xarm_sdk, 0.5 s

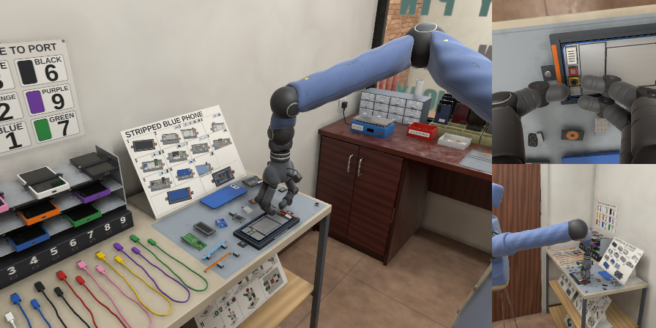R 749 -135 25, 0 1 -100, 5 100 1, 13, tips 0 -18 159, 15 17 160, -15 16 160. Base. Camera 84 557 636, 69 -58 -42, -65 -76 -1
arm.set_servo_cartesian([749.3, -135.0, 25.4, 179.3, -0.3, 177.2])
arm.set_gripper_position(72)
arm.move_thumb(0.0, -18.5, 158.6)
arm.move_index(15.2, 17.5, 159.9)
arm.move_middle(-15.2, 16.5, 159.9)
base.move(0.0, 0.0, 0.0)

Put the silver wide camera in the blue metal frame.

arm.set_servo_cartesian([749.3, -135.7, 30.7, 179.3, -0.3, 177.2])
arm.move_thumb(0.0, -18.6, 158.7)
arm.move_index(15.2, 17.1, 159.7)
arm.move_middle(-15.2, 17.5, 159.9)
